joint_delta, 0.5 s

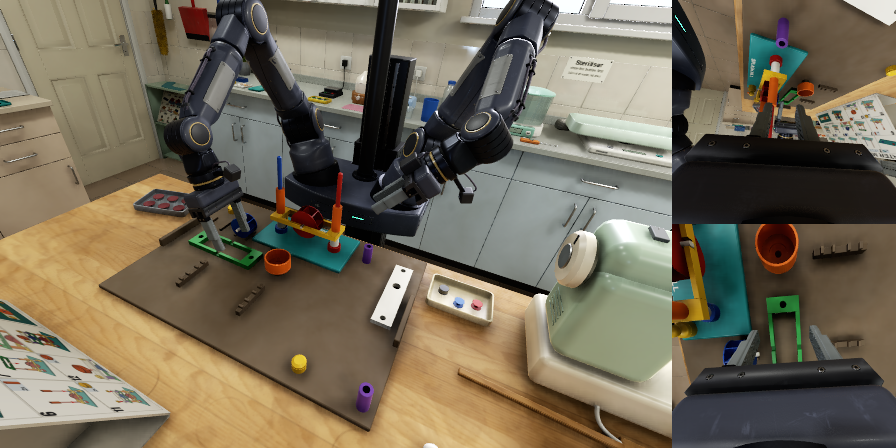R joints -15 38 -15 91 12 52 86, 510 -121 64, 1 34 -94, 100 -2 0, 72. L joints 30 4 18 117 31 56 -106, 387 168 179, 19 -69 -69, 96 26 1, 33. Torso joints 502. Base. Camera 935 299 491, -77 -31 -56, -42 90 7

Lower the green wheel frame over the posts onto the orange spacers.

R522536509511512453475500 B500500500
